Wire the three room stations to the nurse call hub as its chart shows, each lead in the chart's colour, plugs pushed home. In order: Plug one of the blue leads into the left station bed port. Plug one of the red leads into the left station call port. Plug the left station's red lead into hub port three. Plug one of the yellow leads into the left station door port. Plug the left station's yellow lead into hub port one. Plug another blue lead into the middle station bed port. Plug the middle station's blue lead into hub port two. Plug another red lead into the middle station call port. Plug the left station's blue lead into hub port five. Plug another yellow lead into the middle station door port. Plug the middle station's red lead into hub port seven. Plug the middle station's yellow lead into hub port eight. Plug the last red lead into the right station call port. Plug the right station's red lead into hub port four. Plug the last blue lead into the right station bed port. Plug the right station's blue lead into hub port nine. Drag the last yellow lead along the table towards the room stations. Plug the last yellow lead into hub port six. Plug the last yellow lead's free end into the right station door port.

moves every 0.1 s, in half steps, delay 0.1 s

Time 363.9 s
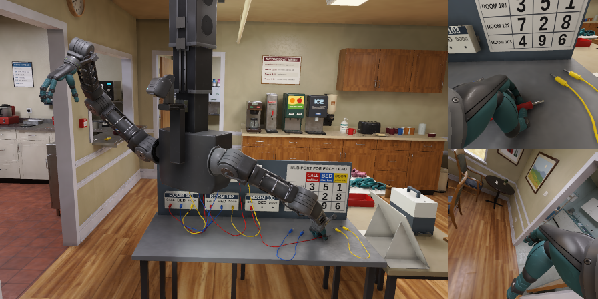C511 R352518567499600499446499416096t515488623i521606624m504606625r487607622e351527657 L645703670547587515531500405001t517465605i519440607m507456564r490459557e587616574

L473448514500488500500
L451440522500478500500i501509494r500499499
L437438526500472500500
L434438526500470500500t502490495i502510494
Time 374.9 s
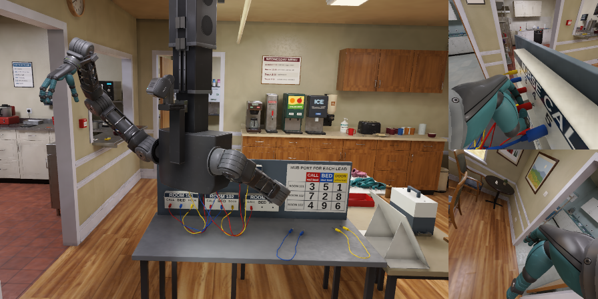C511 R352518566499600499446499416096t515488623i521606624m504606625r487607622e351527657 L492639721502587549600500495002t517465606i518441607m507455563r489457556e570626628

L504496524
L504496524t503478486i504520487
hold
hold
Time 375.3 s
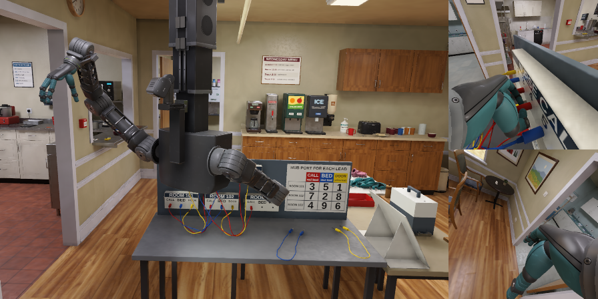C511 R352518566499600499446499416096t515488623i521606624m504606625r487607622e351527657 L492639723502587549600500496002t516465606i518441607m507455563r489457556e569626629

hold
hold
L502500507t503489494i502511494
L500500497t501500500i500501500
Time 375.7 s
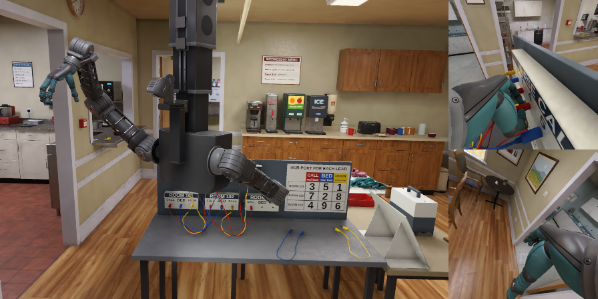C511 R352518566500600499446499416096t515488623i521606624m504606625r487607622e351527657 L492639723502587549600500496002t514464605i518440608m507455563r489457556e569626630

L498500496t500502500i500498500
L500502497t500505502i500496500
L500502497t499504500i499495499
hold
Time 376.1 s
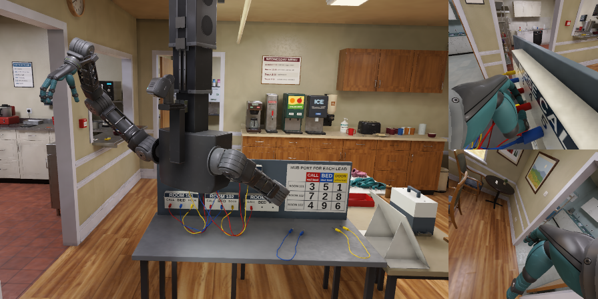C511 R352518567499600499446499416096t515488623i521606624m504606625r487607622e351527657 L492639723502587550600500495006t515467606i518438608m507455563r489457556e569627629

Lt499503500
Lt499503500
Lt499504500
L501500498
L503496497i500500501
L504486493t498504501
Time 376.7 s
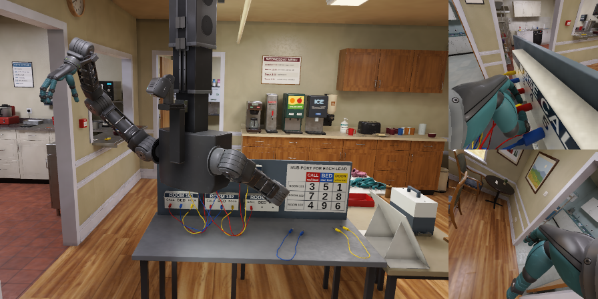C511 R351518567499600500446499416096t515488623i521606624m504606625r487607622e351527657 L492639722503587550600500495009t515469605i518435607m507455563r489457556e569627629

L506476487t499507501i500497500m500501503r500501502
L507466472t501508501m500501506r501502506
L516460456t503502501r501503507
L542472439500502500500m500500506r501502506
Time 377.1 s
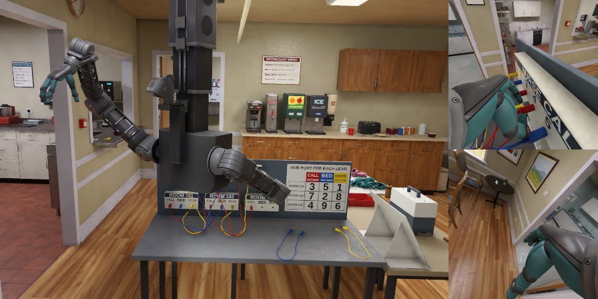C511 R352518567499600500446499416096t515488623i521606624m504606625r487607622e351527657 L493633718503587550600500495017t514476606i517432608m507456567r490459560e572624626

L567488428499504502500m500500505r500500504e549498418
L581498424499506502500t501499500m500501505r500500503e550498399
L583502424e547488389
L584504426500504500500r500500501e544476383
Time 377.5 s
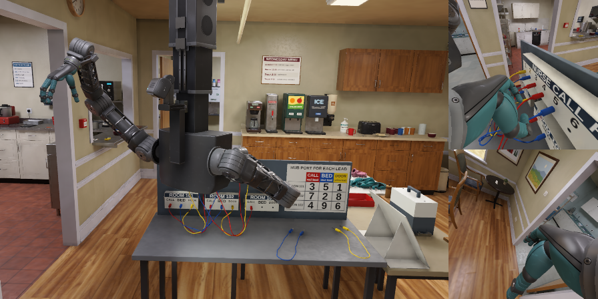C511 R352518567500600500446499416096t515488623i521606624m504606625r487607622e351527657 L504631705503587550600501492015t516475607i517432608m507456572r490460565e580624613

L587510429498506499500e538470378
L588520437498508499500e533452377
L592532448498508499500e530434382
L592546464500510500500e523426397
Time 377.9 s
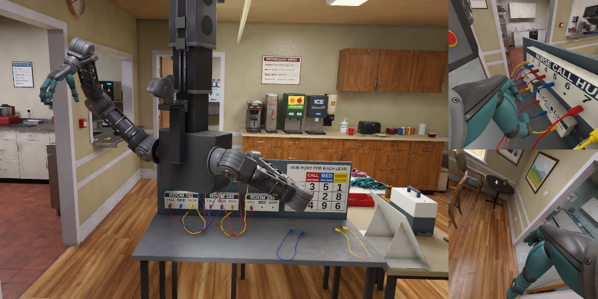C511 R352518567499600500446499416096t515488623i521606624m504606625r487607622e351527657 L522633691506587549599500488015t517474606i517432608m507457574r490460566e588617588

L592558477500514500500
L588566487500514500500
L586572493499514502500
L585574497500514500500
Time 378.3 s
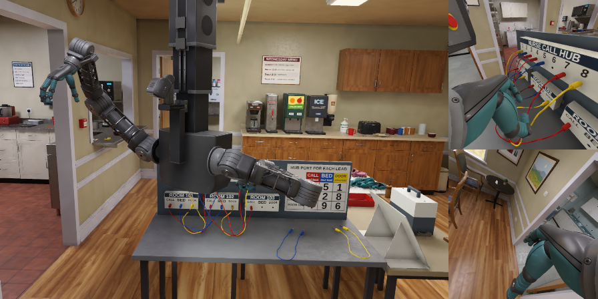C511 R352518567499600500446499416096t515488623i521606624m504606625r487607622e351527657 L540643685510587549598500480015t517474606i517432608m507457574r490460566e591606570

L587574499500514500500
L585572497500514500500
L585572497498514499500
L583572496498514499500
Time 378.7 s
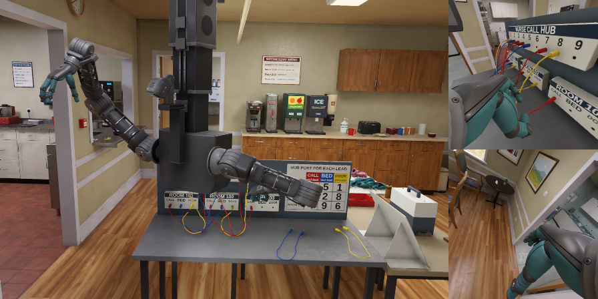C511 R352518567499600500446499416096t515488623i521606624m504606625r487607622e351527657 L561660684515587547595501469015t517474606i517432608m507457574r490460566e589605564

L583572496500514500500
L583572493500516500500
L583572490500514500500
L580570485500512500500
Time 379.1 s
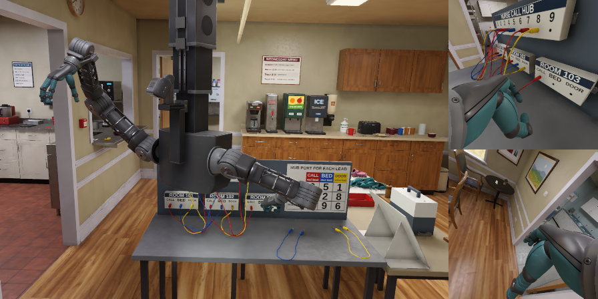C511 R352518567500600500446499416096t515488623i521606624m504606625r487607622e351527657 L576673684519587545592501461015t517474606i517432608m507457574r490460566e588607564

L576570483500510500500
L573570477498510499500
L566564477498508499500e496516507
L545542483501506498500
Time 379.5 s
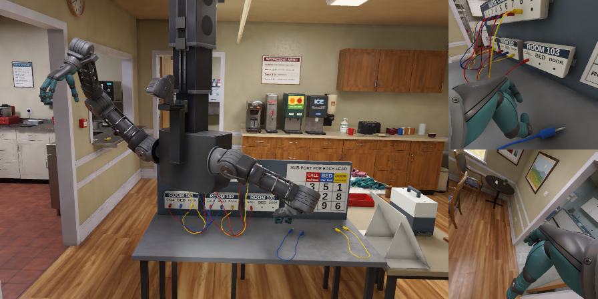C511 R352518567500600500446499416096t515488623i521606624m504606625r487607622e351527657 L592688680522587544589501454015t517474606i517432608m507457574r490460566e587612565

L521518494
L504506498
hold
hold
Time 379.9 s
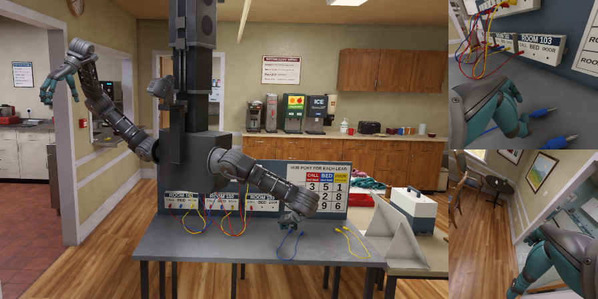C511 R352518567500600499446499416096t515488623i521606624m504606625r487607622e351527657 L598693678523587544588501452015t517474606i517432608m507457574r490460566e586614565

hold
hold
L510512516
L522524533498502499500
L524530540
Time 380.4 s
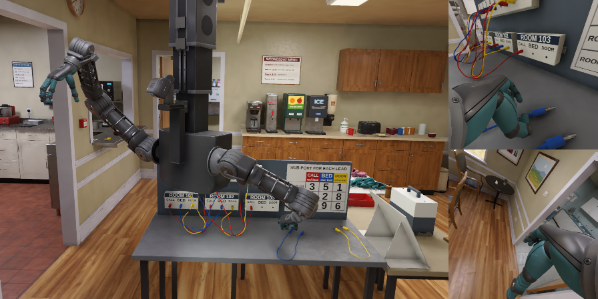C511 R352518567500600499446499416096t515488623i521606624m504606625r487607622e351527657 L599695679524587543587500452015t517474606i517432608m507457574r490460566e586614566

L517530532
L512528517
L506524508
L503520505
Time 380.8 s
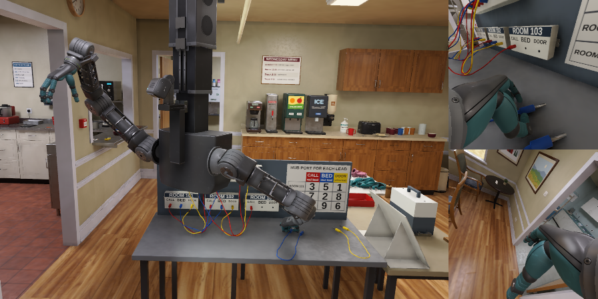C511 R352518567500600499446499416096t515488623i521606624m504606625r487607622e351527657 L603701685524587543587500451015t517474606i517432608m507457574r490460566e585622575

L503520503
hold
L500504500
hold
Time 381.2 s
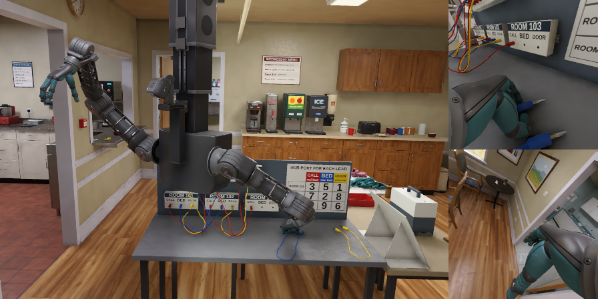C511 R352518567500600499446499416096t515488623i521606624m504606625r487607622e351527657 L603704686524587543587500451015t517474606i517432608m507457574r490460566e584623576

Lm499499501
hold
hold
hold
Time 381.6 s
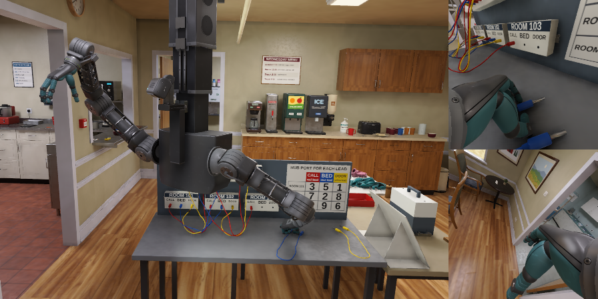C511 R352518567500600499446499416096t515488623i521606624m504606625r487607622e351527657 L603704686524587543587500451015t517474606i517432608m506456574r490460566e584623576

hold
Lt500499500i500501500
L500498500t500495498i500505498m500500499r500500499
Lt501488496i502511496m501500497r500500497
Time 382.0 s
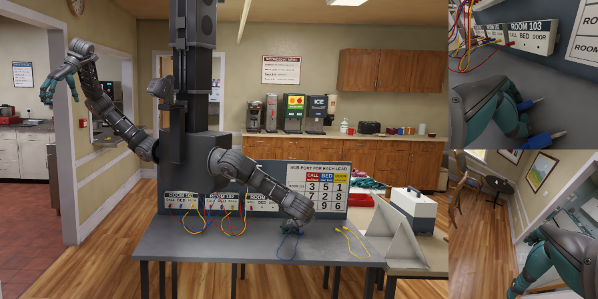C511 R352518567500600499446499416096t515488623i521606624m504606625r487607622e351527657 L603704686524587543587500451014t517474606i518432607m506456574r490460566e584623576

Lt502481492i503517491
Lt503480491i504517491m500500497r500500497
Lt502483492i503515492m500500497r500500497
Lt502482491i503516492m500500497
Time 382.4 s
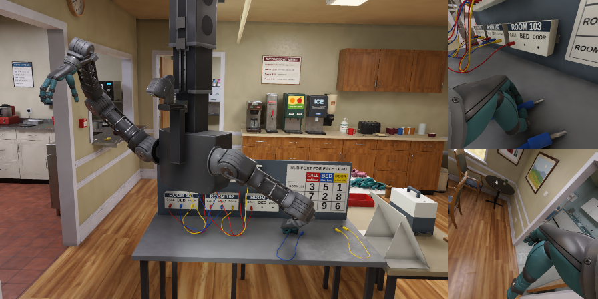C511 R352518567500600499446499416096t515488623i521606624m504606625r487607622e351527657 L603704686525587543587500451002t518465605i518439605m506456571r490460562e584623576

Lt502482489i503517491m500500497r500500497
Lt502481488i504519490m500500497r500499497
Lt502481487i503520488m500500497
hold
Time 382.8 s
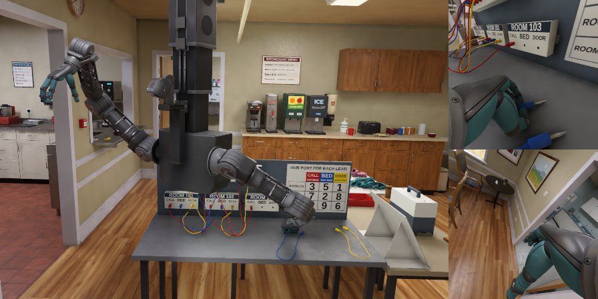C511 R352518567500600499446499416096t515488623i521606624m504606625r487607622e351527657 L603703686524587543587500451001t518464606i519439607m506456567r490459558e584623576

Lm500500497r500499498
L500500500
L500486497
L497466495m500499499r500499499
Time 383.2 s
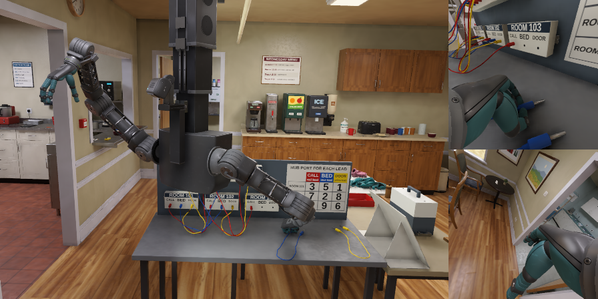C511 R352518567499600500446499416096t515488623i521606624m504606625r487607622e351527657 L603703686524587543587500451001t518464606i518439607m506456564r490458556e584623576

L492446494500498500500
L483438496500494500500
L456444513500482500500
L429456532500472500500
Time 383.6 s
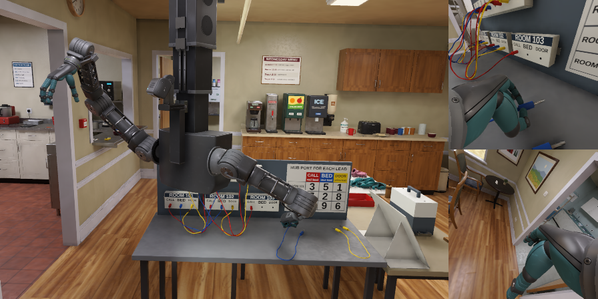C511 R352518567500600499446499416096t515488623i521606624m504606625r487607622e351527657 L600692685523587543588499453002t518464606i518440607m506455563r490457556e587617572

L412464547502466501500
L410466550500464503500
L410466550499462502500
L414466551500464500500
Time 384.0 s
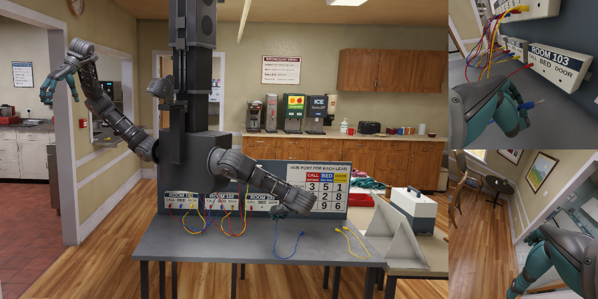C511 R352518567500600499446499416096t515488623i521606624m504606625r487607622e351527657 L583685694512587548597500476002t518464606i518440607m506455563r490457556e587618577

L420470550500466500500
L431480549500470500500
L455496551500482500500
L481512549
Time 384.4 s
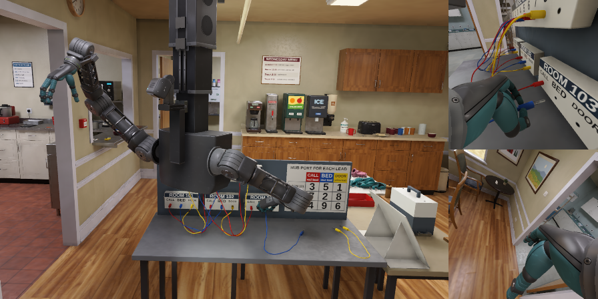C511 R352518567500600499446499416096t515488623i521606624m504606625r487607622e351527657 L567680705501587549600500498002t518464606i518440607m506455563r490457556e587621589

L496514530
L500506513
hold
hold
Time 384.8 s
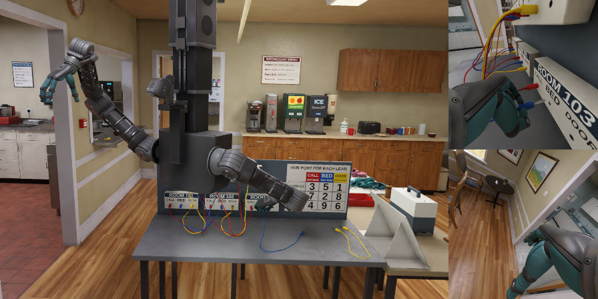C511 R352518567500600499446499416096t515488623i521606624m504606625r487607622e351527657 L565682710500587549600500499002t518464606i518440607m506455563r490457556e585623597

hold
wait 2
L502504504
L502508507
hold
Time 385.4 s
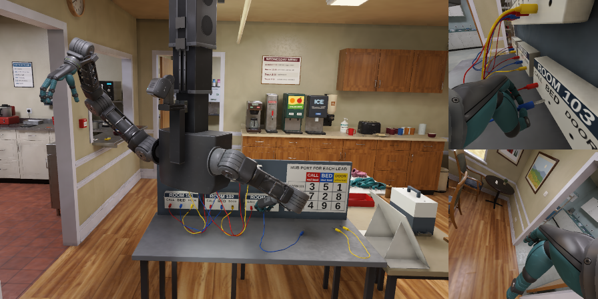C511 R352518567500600499446499416096t515488623i521606624m504606625r487607622e351527657 L566682710501587549600500499002t518464606i518440607m506455563r490457556e585623597

L502502501
hold
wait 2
L502506504500502500500
L502512507500504500500
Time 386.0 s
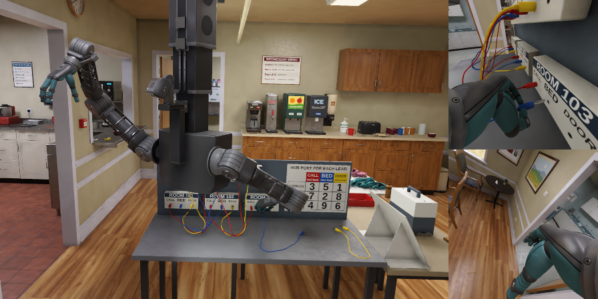C511 R352518567499600499446499416096t515488623i521606624m504606625r487607622e351527657 L566683711501587549600500499002t518464606i518440607m506455563r490457556e584623598

L502512510
L502504510
L502500510
L500498510
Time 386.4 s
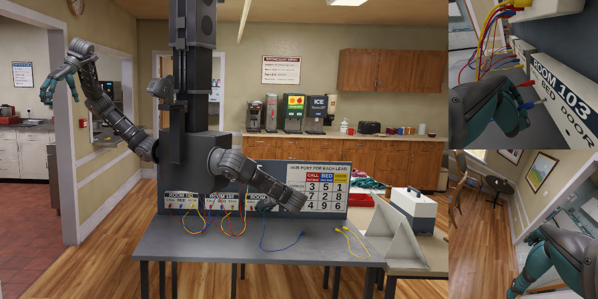C511 R352518567499600499446499416096t515488623i521606624m504606625r487607622e351527657 L566685712501587549600500497002t518464606i518440607m506455563r490457556e584624599

L500496513
L500492513
hold
hold
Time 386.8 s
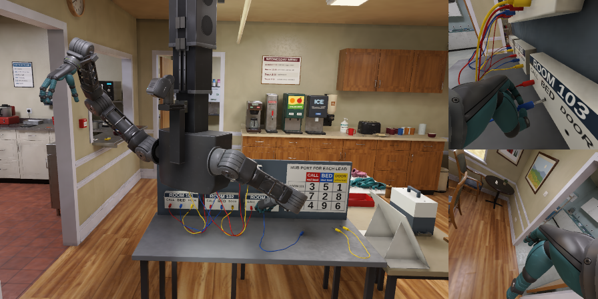C511 R352518566500600499446499416096t515488623i521606624m504606625r487607622e351527657 L566685713501587549600500497002t517464606i518439607m506455563r490457556e583624600

hold
hold
hold
Lt503481488i505520486
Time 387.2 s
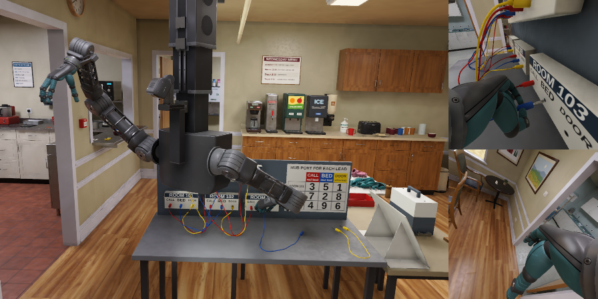C511 R352518566500600499446499416096t515488623i521606624m504606625r487607622e351527657 L566684713501587549600500497001t517464606i518439607m506455563r490457556e583624600

hold
hold
hold
hold
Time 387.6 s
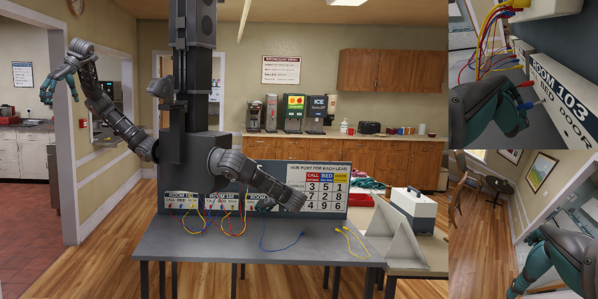C511 R352518566499600499446499416096t515488623i521606624m504606625r487607622e351527657 L566684713501587549600500497001t516464606i518440607m506455563r490457556e583624600

hold
hold
L501496498
L500494490
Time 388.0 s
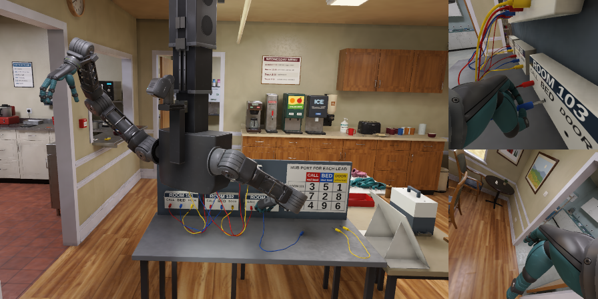C511 R352518566499600499446499416096t515488623i521606624m504606625r487607622e351527657 L566684713501587549600500498001t516464606i518440607m506455563r490457556e583624600

L500488487
L500482487
L499484494
L501492498
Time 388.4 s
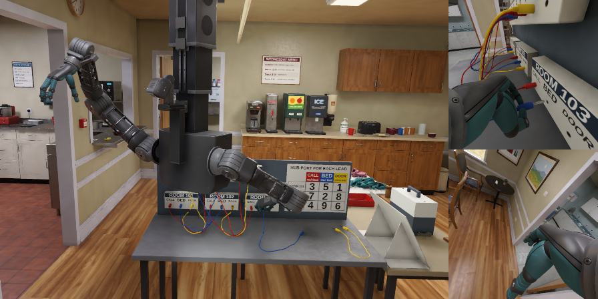C511 R352518567499600499446499416096t515488623i521606624m504606625r487607622e351527657 L566681711501587549600500497001t516464606i518440607m506455563r490457556e585623597

hold
hold
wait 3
L500504503
L501510506
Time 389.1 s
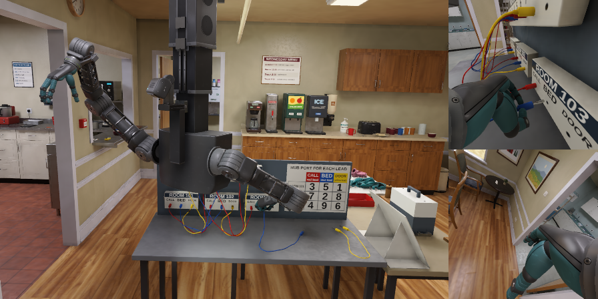C511 R352518567499600499446499416096t515488623i521606624m504606625r487607622e351527657 L566681711501587549600500497001t517464606i518440607m506455563r490457556e585623597

L499514507500502500500
L499514507
L498510509
L500504510
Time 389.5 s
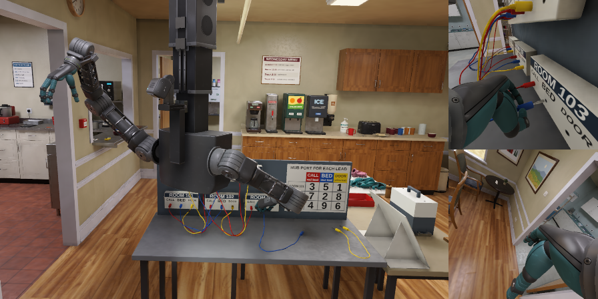C511 R352518567499600499446499416096t515488623i521606624m504606625r487607622e351527657 L566683712502587549600500496001t517464606i518440607m506455563r490457556e584624598

L501500511
L501498511
L500496513
hold
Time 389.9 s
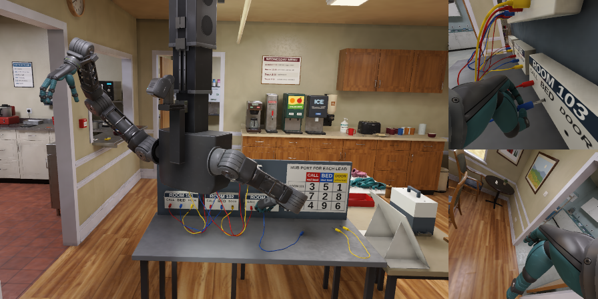C511 R352518566499600499446499416096t515488623i521606624m504606625r487607622e351527657 L566684713502587549600500497001t517464606i518440607m506455563r490457556e584624600

L501494514
hold
hold
hold
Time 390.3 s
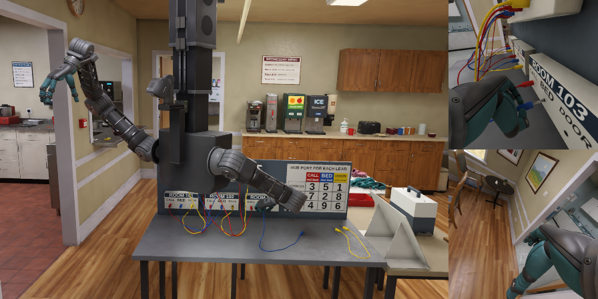C511 R352518566499600499446499416096t515488623i521606624m504606625r487607622e351527657 L566684713502587549600500497002t516464606i518440607m506455563r490457556e583624600

hold
hold
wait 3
L501496511
hold
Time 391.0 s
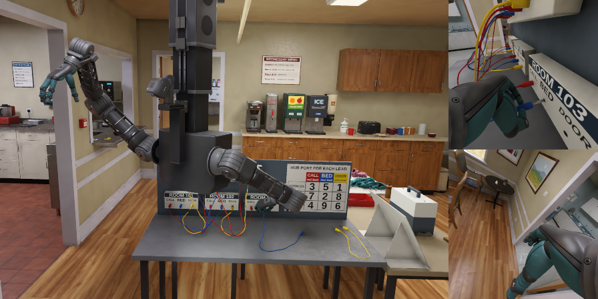C511 R352518566499600499446499416096t515488623i521606624m504606625r487607622e351527657 L566684713502587549600500497001t515464606i518440607m506455563r490457556e583624600

hold
L502496501
L499494492
L502488488
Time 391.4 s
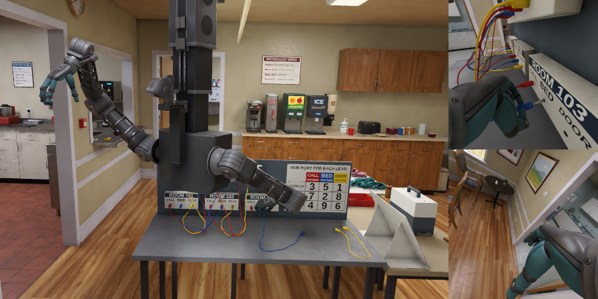C511 R352518567499600499446499416096t515488623i521606624m504606625r487607622e351527657 L566684713502587549600500497001t516464606i518440607m506455563r490457556e584624599

L503484487
L502484494
L501492498
hold
